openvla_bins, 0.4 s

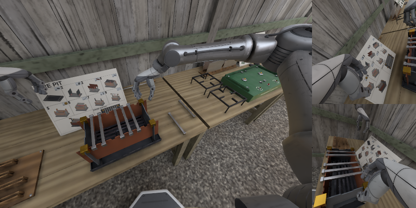R -58 -34 539, -5 86 50, -97 -16 19, 40, tips 14 22 134, 25 78 135, 6 79 135, -11 79 132. L -480 -32 443, 0 69 72, -19 71 -68, 40, tips 14 -23 134, 25 -78 135, 7 -79 136, -11 -79 131. Base. Camera 598, 0 -69 -72

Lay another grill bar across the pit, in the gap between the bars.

135 128 133 130 124 124 93 128 130 128 128 126 128 128 128 128 128 126 128 127 128 128 128 128 128 97 128 128 128 128 128 128 128 128 128 128 128 128 128 128 128
